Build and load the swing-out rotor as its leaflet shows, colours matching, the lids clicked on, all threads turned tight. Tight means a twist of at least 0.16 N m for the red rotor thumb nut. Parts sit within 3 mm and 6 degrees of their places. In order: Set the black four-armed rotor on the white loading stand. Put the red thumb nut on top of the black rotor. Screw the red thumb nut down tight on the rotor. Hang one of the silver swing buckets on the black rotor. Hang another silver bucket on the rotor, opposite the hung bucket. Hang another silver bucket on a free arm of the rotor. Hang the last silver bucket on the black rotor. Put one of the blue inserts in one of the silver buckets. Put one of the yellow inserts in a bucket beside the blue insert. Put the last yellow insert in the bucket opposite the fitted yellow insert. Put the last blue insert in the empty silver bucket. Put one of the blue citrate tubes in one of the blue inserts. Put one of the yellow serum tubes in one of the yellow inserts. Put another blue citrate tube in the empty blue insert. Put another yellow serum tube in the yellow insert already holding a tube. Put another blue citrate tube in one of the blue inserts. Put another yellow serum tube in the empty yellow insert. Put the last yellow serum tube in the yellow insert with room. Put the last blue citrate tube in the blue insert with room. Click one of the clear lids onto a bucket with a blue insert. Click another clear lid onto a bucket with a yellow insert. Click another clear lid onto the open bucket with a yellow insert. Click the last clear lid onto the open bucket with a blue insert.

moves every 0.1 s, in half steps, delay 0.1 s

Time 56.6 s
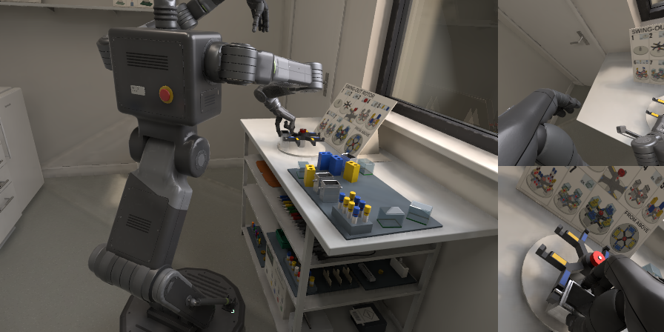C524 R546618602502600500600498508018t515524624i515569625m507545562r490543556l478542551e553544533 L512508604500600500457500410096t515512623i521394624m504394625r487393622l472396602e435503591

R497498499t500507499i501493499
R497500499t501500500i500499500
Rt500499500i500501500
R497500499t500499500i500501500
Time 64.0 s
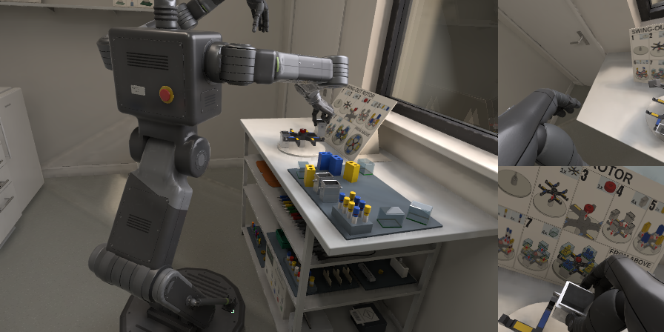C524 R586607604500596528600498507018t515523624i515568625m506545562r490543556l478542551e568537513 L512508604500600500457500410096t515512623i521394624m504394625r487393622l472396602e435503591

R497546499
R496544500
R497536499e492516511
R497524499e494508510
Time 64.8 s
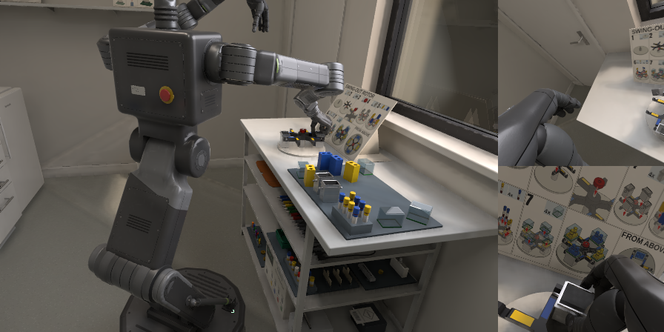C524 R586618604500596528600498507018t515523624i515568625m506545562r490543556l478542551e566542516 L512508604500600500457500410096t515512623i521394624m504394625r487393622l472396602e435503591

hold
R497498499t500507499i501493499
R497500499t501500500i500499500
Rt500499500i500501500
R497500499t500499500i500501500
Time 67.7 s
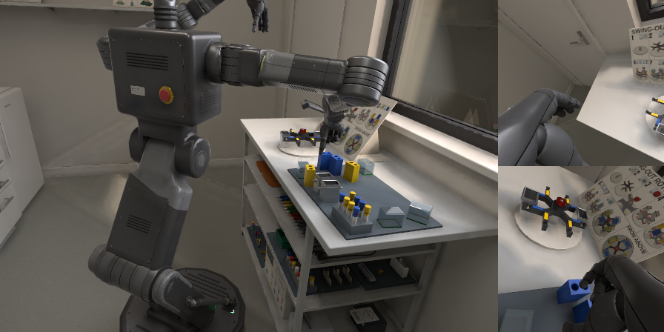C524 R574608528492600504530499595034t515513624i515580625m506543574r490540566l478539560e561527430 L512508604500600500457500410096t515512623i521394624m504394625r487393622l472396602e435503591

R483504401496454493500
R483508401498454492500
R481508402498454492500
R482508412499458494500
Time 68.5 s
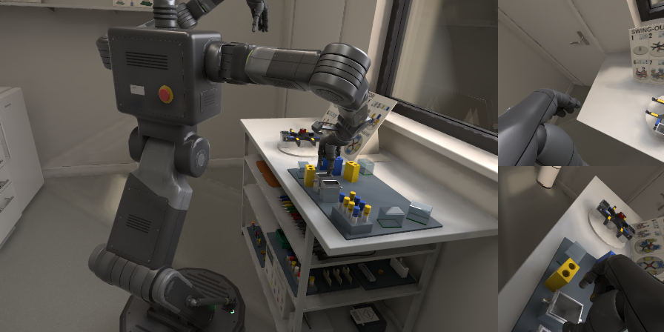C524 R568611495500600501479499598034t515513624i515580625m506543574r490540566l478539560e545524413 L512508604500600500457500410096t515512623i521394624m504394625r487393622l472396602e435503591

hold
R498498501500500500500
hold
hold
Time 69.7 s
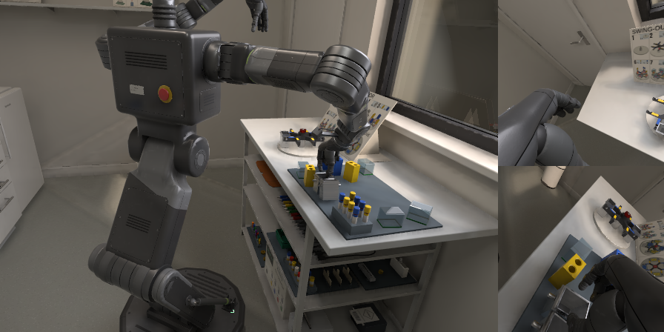C524 R569616496501600500478500598015t514530621i515577626m506543574r490540566l478539560e548525415 L511508604501600500457500410096t515512623i521394624m504394625r487393622l472396602e435503591

Rt502494503i501493499m500500499l500500499
Rt502495503i501489499m500500497r500501498l501501498
Rt502494503i501485498r500500497l501500497
Rt502494503i501482498m500500497r500500497l501500497
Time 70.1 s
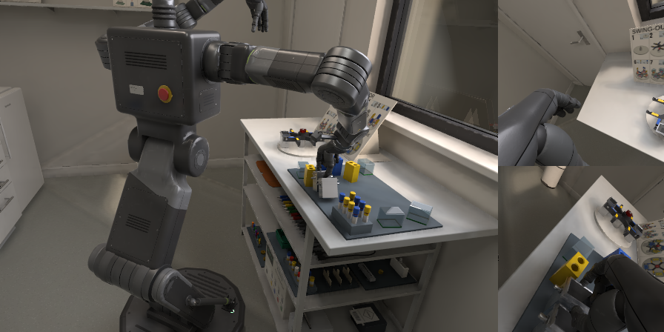C524 R569617496501600501478499598013t514535620i515583626m506544572r490541565l479539558e548526416 L512508604500600500457500410096t515512623i521394624m504394625r487393622l472396602e435503591

Rt502494503i501481498m500500497r500500497
Rt501502500i502485498m500500497r500500497l500500498
R498490505t501512498i501490499m500500497r500500497l500500498
Rt501515497i501490499m500500497r500500497l500501498
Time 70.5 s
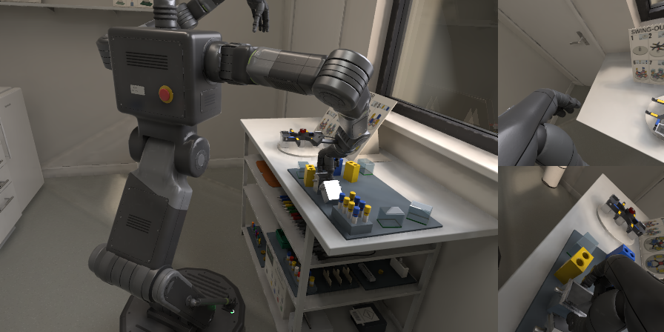C524 R569620494500600500478500598017t515525623i515571625m506544568r490540561l479539555e548526415 L512508603500600500457500410096t515512623i521394624m504394625r487393622l472396602e435503591

R496492506i501489498m500500497l501501498
Rt501514496i502487497m500500497r500501498l500501498
Rt500512497m500501498l500501498
hold
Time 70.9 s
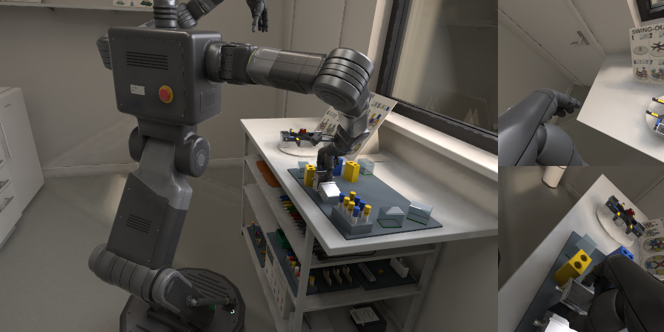C524 R569619495500600500478500598015t515528624i516573625m506544564r490541558l479540552e548526416 L512508604500600500457500410096t515512623i521394624m504394625r487393622l472396602e435503591

Rt501510497i501489498m500501499r500501499
Rt501504499i500495500
Rt501500500i500501500m500499501r500500501l500500501
Rt500499500i500501500m500499501r500499501
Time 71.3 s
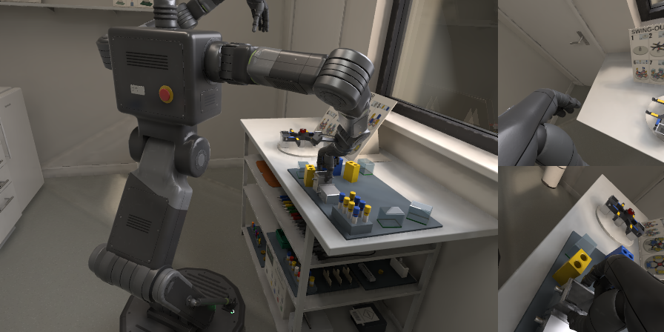C524 R569619495500600500478500598017t515527624i515574626m506545563r491542557l479541552e548526416 L512508604500600500457500410096t515512623i521394624m504394625r487393622l472396602e435503591

Rt500499500i500501500
Rt500498500i500502500
Rt500495500i500504500
Rt500488500i500508499m500499505r500500503l501498503
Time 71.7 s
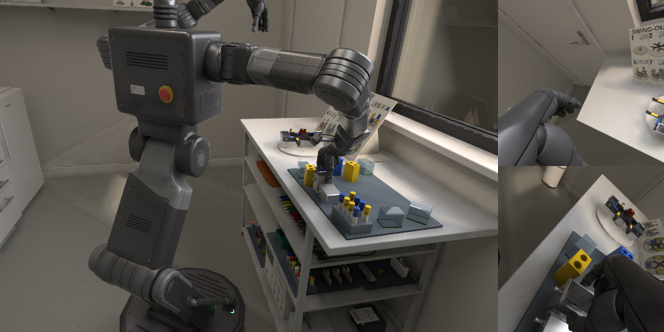C524 R569619495500600500478500598021t515524624i515577626m506544564r491541558l478541553e548526416 L512508604500600500457500410096t515512623i521394624m504394625r487393622l472396602e435503591

Rt500489500i500506499m500500506r500499504l500499504
Ri500501500m500500506
Rt500498500m500500505r499500502l500500503
R497490499i500498500r500500502
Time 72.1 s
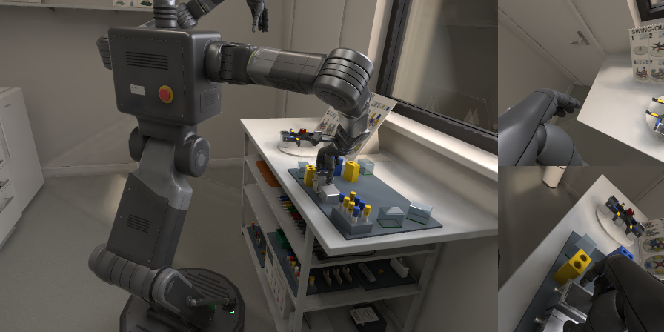C524 R569619495500600500478500598035t515513624i515582625m506543571r491540562l478540556e548526416 L512508604500600500457500410096t515512623i521394624m504394625r487393622l472396602e435503591

R498482496m500500502r500500502
R497474490r500500502l500500502
R497470486498500501500r500500502
R498478487
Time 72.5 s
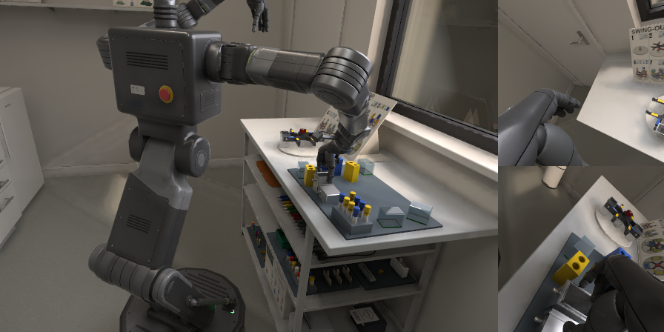C524 R569615493500600500478500598034t515513624i515581625m506543574r490540565l478539559e546525413 L512508604500600500457500410096t515512623i521394624m504394625r487393622l472396602e435503591

hold
Rm500500501
R499498503
hold
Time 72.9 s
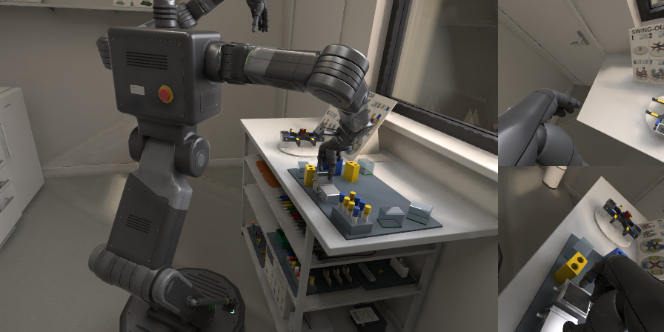C524 R569613492500600499478500598034t515513624i515581625m506543574r490540566l478539560e545524413 L512508604500600500457500410096t515512623i521394624m504394625r487393622l472396602e435503591

hold
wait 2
R497498504
hold
hold
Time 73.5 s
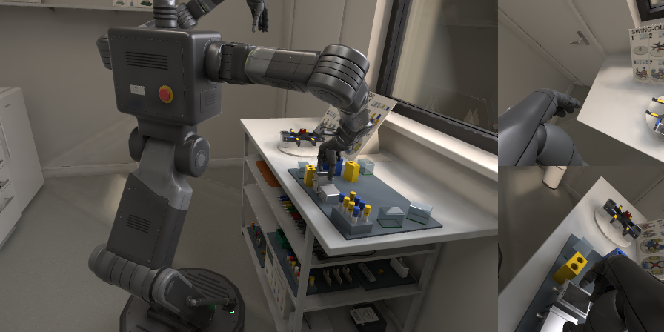C524 R569613493500600499478500598034t515513624i515581625m506543575r490540566l478539560e545524413 L512508604500600500457500410096t515512623i521394624m504394625r487393622l472396602e435503591

hold
R499488507t500501500i500499500
R497480513t500506500i500494500m500500499r500501499l501500499
R497482517500498500500t500502500i499498500m500501500r500500501l501500500
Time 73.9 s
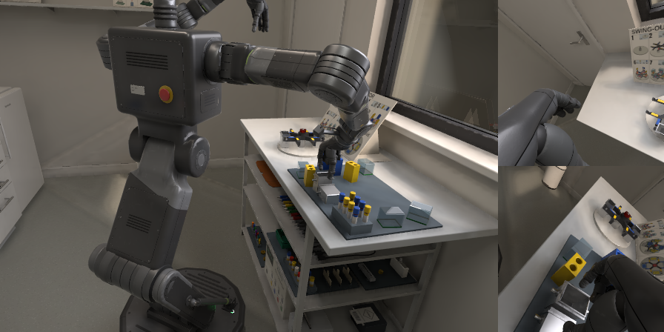C524 R569612494500600499478500598031t515515624i515579625m506543574r490540565l479539559e545524413 L512508604500600500457500410096t515512623i521394624m504394625r487393622l472396602e435503591

R497492515t500504500i500496500m500500499r499500500
R498498510t500499500i500501500m500500501r500500501
hold
hold
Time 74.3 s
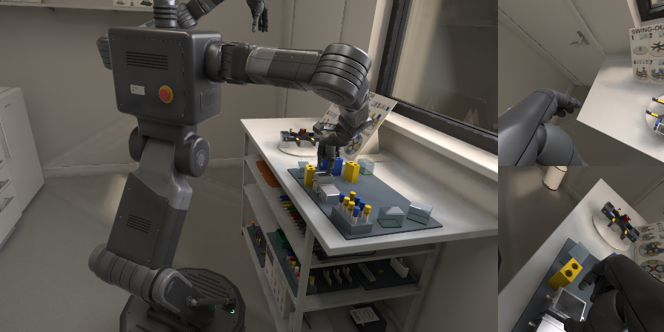C524 R569611496500600499477500597029t515516624i515578625m506543575r490540566l479539560e546524414 L512508604500600500457500410096t515512623i521394624m504394625r487393622l472396602e435503591

hold
R498502501m500500499
R498508501
R499518503502500499500
R499524503t500502500i500498500
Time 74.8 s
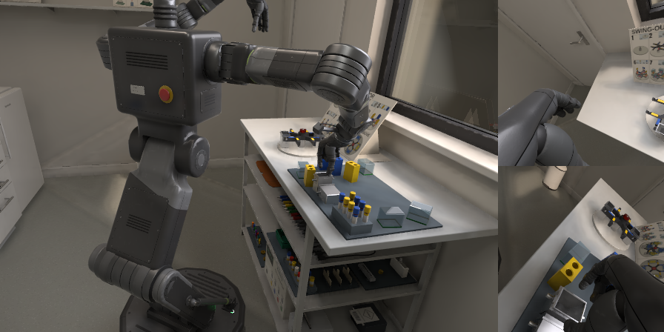C524 R568612495499600500478500597030t515516624i515578625m506543574r491540566l479539560e547524415 L512508604500600500457500410096t515512623i521394624m504394625r487393622l472396602e435503591

R498530501t500504500i500496500
R498528501t500504500i500496500
R498522501t500504500i500496500
R498514501t500503500i500496500
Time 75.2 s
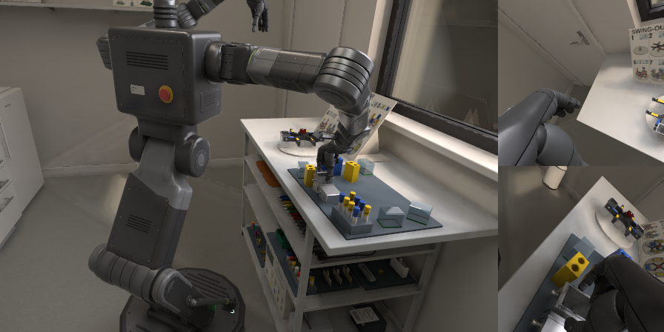C524 R569618496500600500478500597024t515519624i515574625m506543574r491540566l479539560e549526416 L512508604500600500457500410096t515512623i521394624m504394625r487393622l472396602e435503591

Rt500503500i500496500
Rt500503500i500496500
Rt500503500i500496500
Rt500500501i499500500
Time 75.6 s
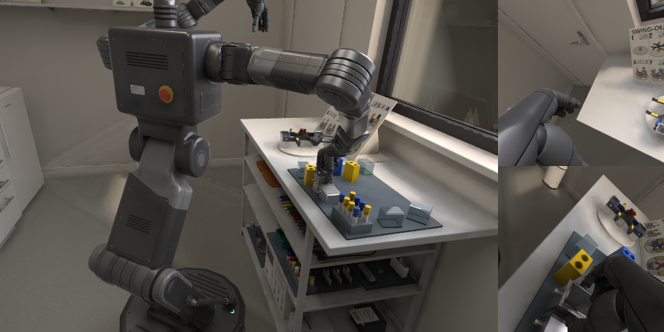C524 R569620496500600500477500597020t515522624i515570625m506543574r491540566l479539560e550526417 L512508604500600500457500410096t515512623i521394624m504394625r487393622l472396602e435503591

Rt500505499i500495499m500500499r500500499l500500499
R498490501t501511498i501490498m500500497r500500497l500500497
R498478501t501514497i502487497m500500497
R498454501i502487497m500500497r500500497l501500497
R496424502t501514497i502486497m500500497r500500497
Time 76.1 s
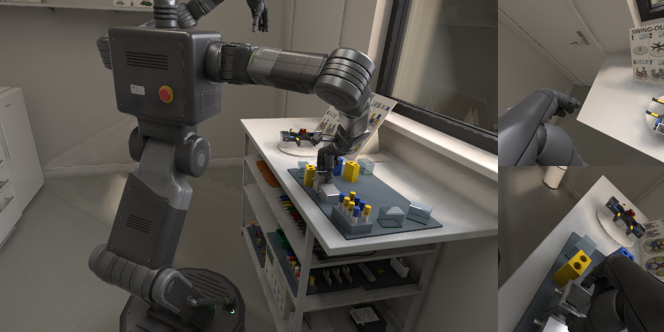C524 R569617496500600500478500597017t515524624i515569625m506543571r491540563l479540557e548525415 L512508604500600500457500410096t515512623i521394624m504394625r487393622l472396602e435503591

R497406508m500500497l500500498
R497402520500502500500m500500497r499500497l500500498
R496418540
R499446568498504501500m500500497r500501497l500501498
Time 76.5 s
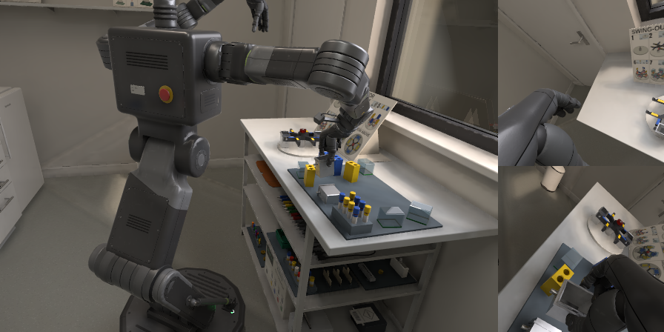C524 R569599498500600501478500598017t515524624i516569625m506543567r490540560l479540554e544520413 L512508604500600500457500410096t515512623i521394624m504394625r487393622l472396602e435503591

R500472597498504501500e563508553
R499490622500506500500e578518574
R498496638502506499500m500501498r499501498l500501498e585526596
R496500641500506500500
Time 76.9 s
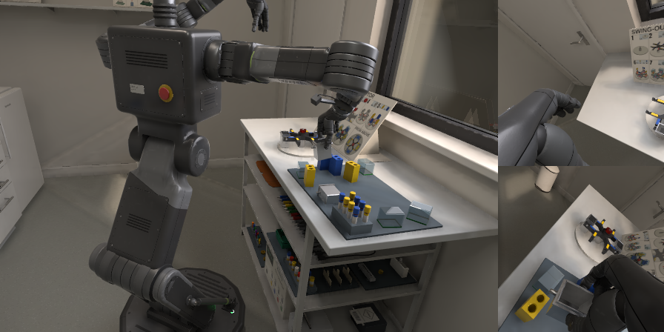C524 R569595518500600500481500598017t515524624i516569625m506543565r490541558l479541552e559523427 L512508604500600500457500410096t515512623i521394624m504394625r487393622l472396602e435503591

R494496642502506499500
R493498640502508499500m500501499r500502499
R495506640500508500500
R498512640500508500500e542534631
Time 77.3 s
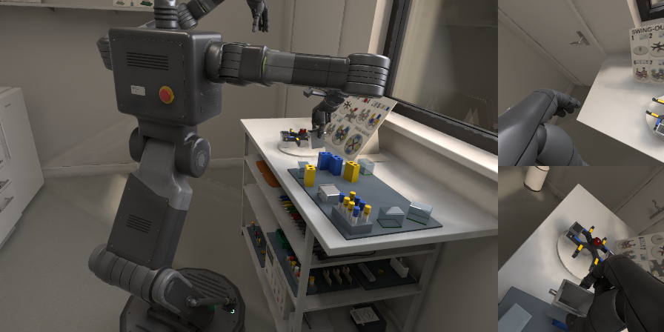C524 R568595546499600500486500599018t515524624i516569625m506545563r490542556l478541551e572531450 L512508604500600500457500410096t515512623i521394624m504394625r487393622l472396602e435503591

R498518636502506499500
R497520630501506497500
R496522610501506497500
R496518585
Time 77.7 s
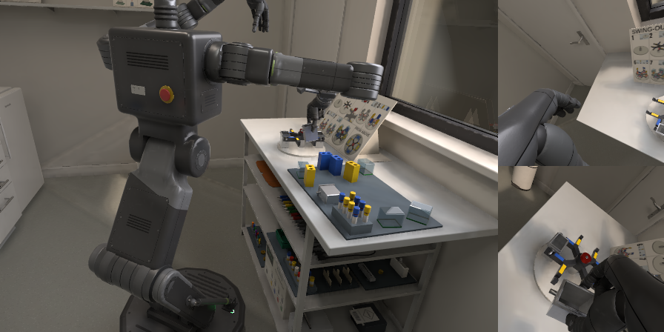C524 R568599573499600499490500599018t515524624i516569625m506545562r490543556l478541551e576537476 L512508605500600500457500410096t515512623i521394624m504394625r487393622l472396602e435503591

R499514555502504499500
R500508527
R500504509
hold
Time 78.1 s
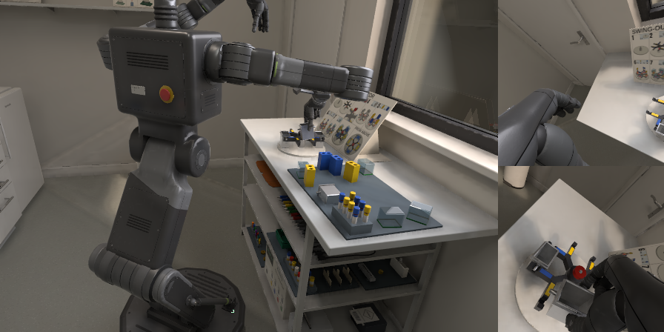C524 R568602584499600500492500600018t515524624i516569625m506545562r490543556l478541551e576539483 L512508604500600500457500410096t515512623i521394624m504394625r487393622l472396602e435503591

hold
hold
hold
hold
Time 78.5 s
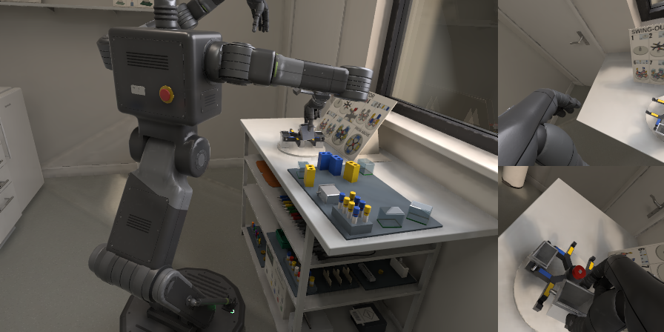C524 R568602584500600500492500600018t515524624i516569625m506545562r490543556l478541551e576539483 L512508604500600500457500410096t515512623i521394624m504394625r487393622l472396602e435503591

R496496497
R497496495
hold
hold
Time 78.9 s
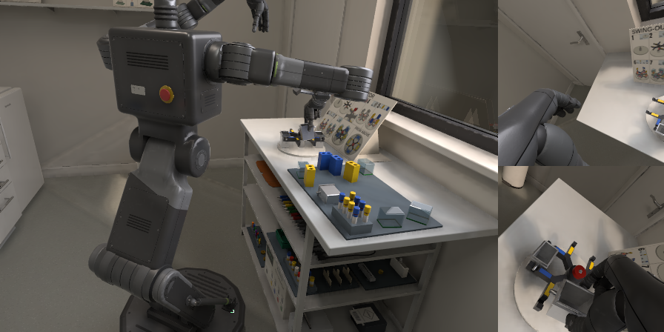C524 R568602583500600500492500600018t515524624i516569625m506545562r490543556l478541551e576539483 L512508604500600500457500410096t515512623i521394624m504394625r487393622l472396602e435503591

hold
R499496498500500504500
R502496499501500511500
R506496499501502520500
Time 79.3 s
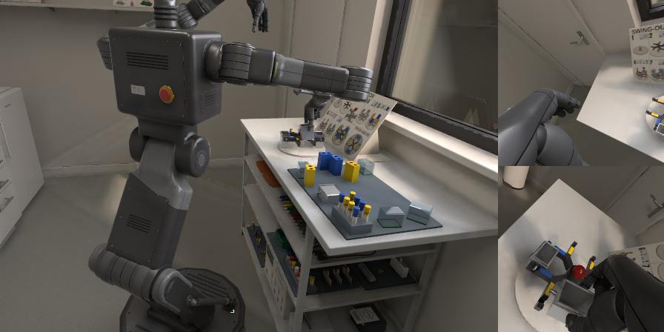C524 R568602583496600500492499600018t515524624i516569625m506545562r490543556l478541551e576539483 L512508604500600500457500410096t515512623i521394624m504394625r487393622l472396602e435503591

R509498500502502526500
R506498499504502525500
R504498500503502519500
hold
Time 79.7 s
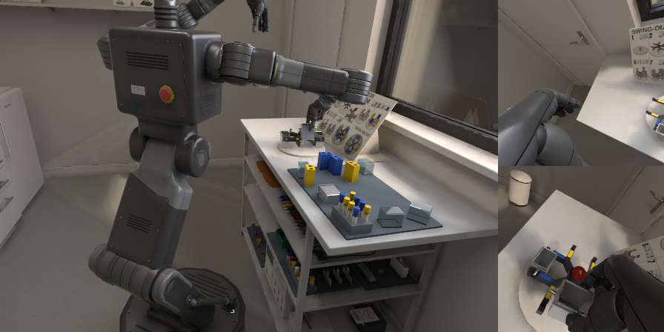C524 R569603583480598502494496600018t515524624i516569625m506545562r490543556l478541551e575541482 L512508604500600500457500410096t515512623i521394624m504394625r487393622l472396602e435503591

hold
hold
hold
R497502499
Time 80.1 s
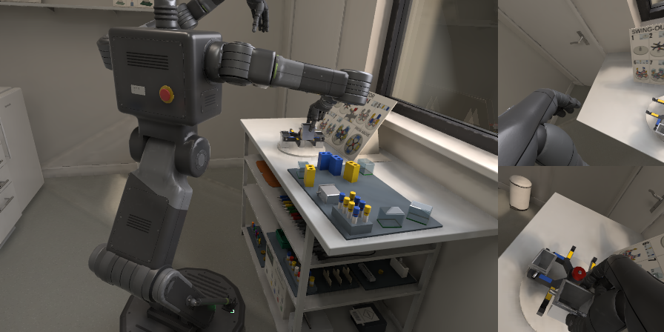C524 R569602583479598502494496600018t515524624i516569625m506545562r490543556l478541551e575541483 L512508604500600500457500410096t515512623i521394624m504394625r487393622l472396602e435503591

R499508498499500503500
R499520498
R497528499e498506510
R497540499
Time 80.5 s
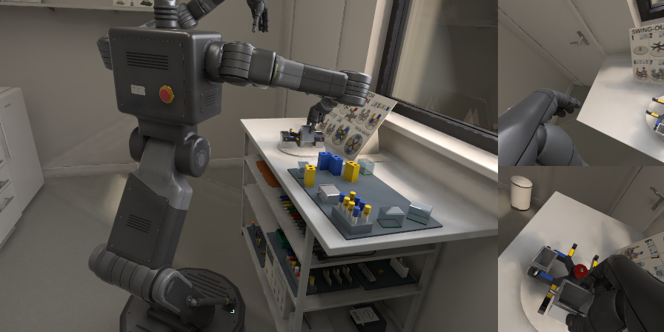C524 R570607583478598502494497600018t515524624i516569625m506545562r490543556l478541551e575543484 L512508604500600500457500410096t515512623i521394624m504394625r487393622l472396602e435503591

R497546499
R496546497t502514497
R496536497
R497524499
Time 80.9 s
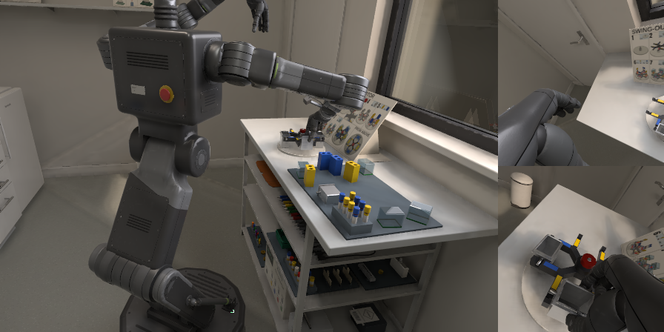C524 R569616583478598502494497600018t515524624i516569625m506545562r490543556l478541551e574546485 L512508604500600500457500410096t515512623i521394624m504394625r487393622l472396602e435503591

R497514499
hold
hold
hold
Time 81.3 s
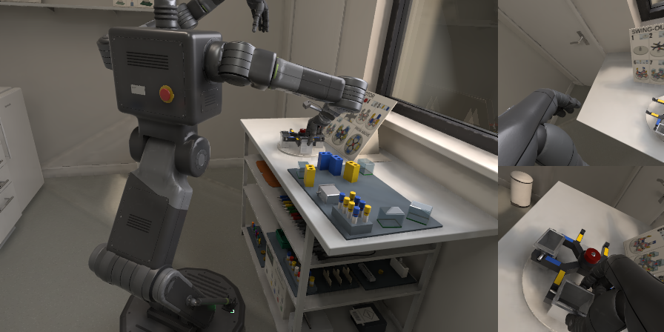C524 R569618583478598502494497600018t516524624i516569625m506545562r490543556l478541551e574547486 L512508604500600500457500410096t515512623i521394624m504394625r487393622l472396602e435503591

R497498499t501507499i500493499
Rt499500500i500499500
R497500499t500499500i500501500
Rt500499500i500501500
Rt500498500i500502500
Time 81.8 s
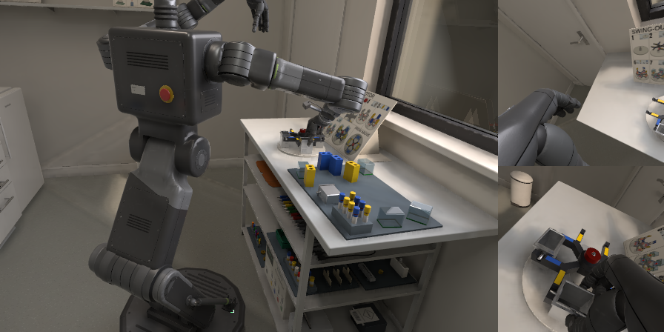C524 R570619583478598502494497600021t515522625i515571626m506545562r490543556l478541551e574548486 L512508604500600500457500410096t515512623i521394624m504394625r487393622l472396602e435503591

Rt500498500i500502500
Rt500492500i500508500m500499504r500498504l500499503
R497494499i500508500m500498507
R497484499m500498507r500498507l501498506
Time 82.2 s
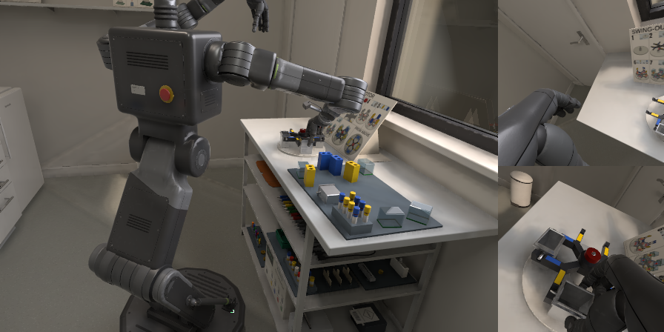C524 R570619583478598502494497600029t515517625i515576626m506544565r490542558l478541552e574548486 L512508604500600500457500410096t515512623i521394624m504394625r487393622l472396602e435503591

R497470499m500500506l500499503
R497450499m500500505r500500504l500500503
R497442495499500498500t500498500i500502500r500500502l500500502
R495452487500504496500t500493500i500507500m500500502r500500502l501499502
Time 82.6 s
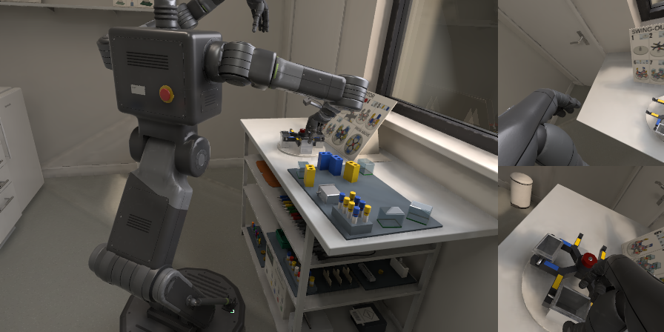C524 R570612583478598502494497600033t515513625i515580626m506543573r490540564l478540557e575544484 L512508604500600500457500410096t515512623i521394624m504394625r487393622l472396602e435503591

R494474471501510493500r500500502l501500502
R497490445499522485500
R498496420496532479500l500500501
R494498404494538476500
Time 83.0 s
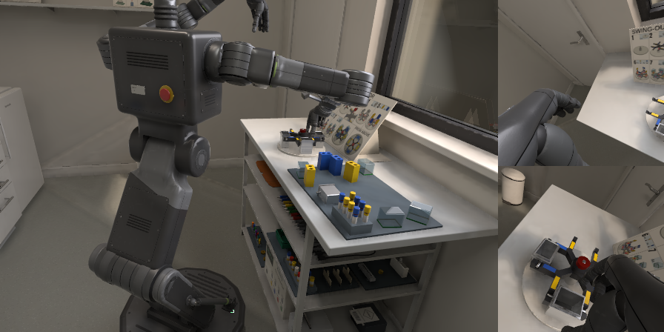C524 R570608574488599503507498600043t515507625i515586626m506543574r490540566l479539559e576539473 L512508604500600500457500410096t515512623i521394624m504394625r487393622l472396602e435503591

R494498400496542475500
R493498394493546472500
R495498384489550470500
R495496377484554468500
